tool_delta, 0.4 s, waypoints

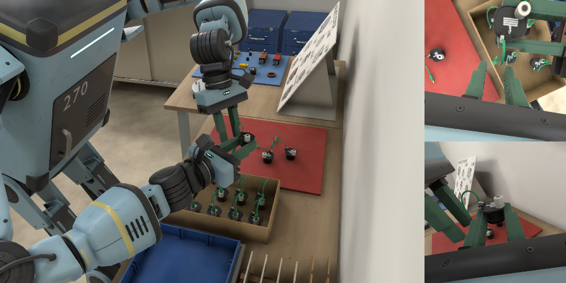R 57 484 645, 74 0 68, 68 -1 -74, 25. L 24 499 696, 19 95 -26, -82 0 -58, 26. Base. Camera 667, -2 60 80, 100 4 0

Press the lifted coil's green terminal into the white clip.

R500500500500500500476 L502498517
